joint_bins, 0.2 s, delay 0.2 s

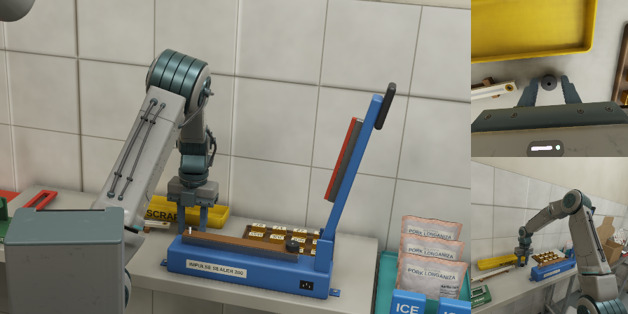R joints 41 35 24 101 -19 48 13, 536 -202 859, 0 0 -100, -36 -93 0, 40. Torso joints 449. Base. Camera -885 -93 1602, 92 -13 -36, -12 -99 5

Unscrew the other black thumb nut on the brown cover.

131 117 130 124 137 140 156 103 129 128 128 128
